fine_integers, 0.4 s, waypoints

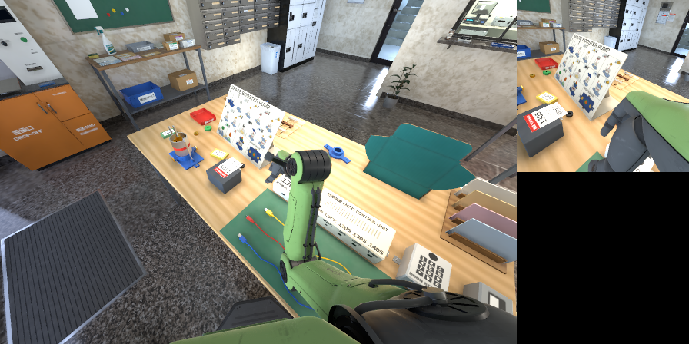R 499 -103 222, 17 40 -90, 92 -39 0, 23, tips 14 20 124, 15 73 125, 7 43 74, -10 41 66. Base. Head -8 48. Camera 130 -11 653, 66 -9 -74, -14 -99 0
49913,-10290,22182,-23638,-15722,-5431,2317,1440,2025,12413,1518,7337,12539,654,4347,7438,-979,4063,6561,0,0,0,-1419,8380

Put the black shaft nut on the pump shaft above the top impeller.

49796,-10328,22247,-23633,-15729,-5456,2300,1449,2088,12413,1516,7325,12536,652,4361,7374,-980,4013,6505,6185,-249,-828,-1443,8402
